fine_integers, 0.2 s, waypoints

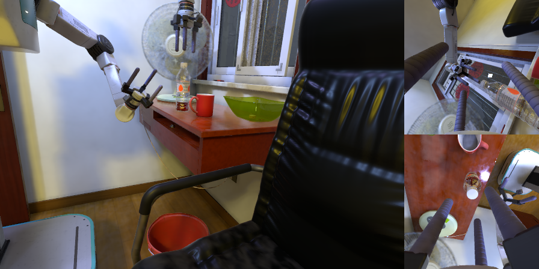R 676 125 1069, 0 0 -100, -44 -90 0, 72. L 516 111 939, 39 -54 75, 45 -60 -66, 116. Camera 266 -842 947, 46 85 -26, 88 -47 6
67623,12485,106901,30576,-7163,-33,7245,51553,11055,93861,-2841,8962,-23701,11600

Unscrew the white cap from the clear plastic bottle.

67617,12450,106935,30579,-7168,-19,7245,51545,10984,93954,-2847,8967,-23706,11600
